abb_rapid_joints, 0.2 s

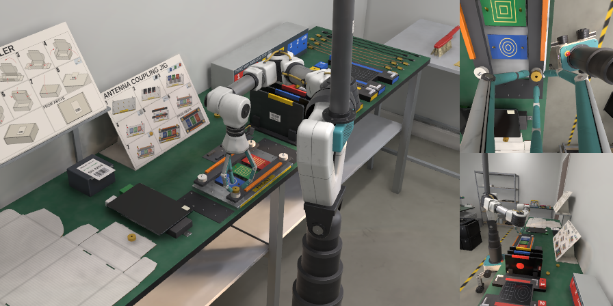R joints 77 47 -83 129 -101 93 125, 334 -109 68, 0 0 -100, -72 69 0, 38, tips 0 -25 199, 22 13 199, -23 13 200. Torso joints 338. Base. Camera -358 1534 1368, 33 -77 -55, -92 -40 0
MoveAbsJ [77.5,47.1,-82.7,129.1,-100.6,93.4,125.0], vmax, fine, tool0;
g_MoveTo 38.2;
Set_thumb [0.0,-25.2,199.1];
Set_index [21.6,12.9,199.3];
Set_middle [-22.6,13.0,199.9];
Set_torso [337.7];
Set_base [0.0,0.0,0.0];

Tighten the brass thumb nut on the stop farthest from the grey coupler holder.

MoveAbsJ [77.0,46.9,-84.2,128.9,-102.3,92.6,115.1], vmax, fine, tool0;
g_MoveTo 32.1;
Set_thumb [0.0,-23.2,199.1];
Set_index [18.6,10.9,199.3];
Set_middle [-17.6,10.0,198.9];
Set_base [0.1,0.1,0.0];
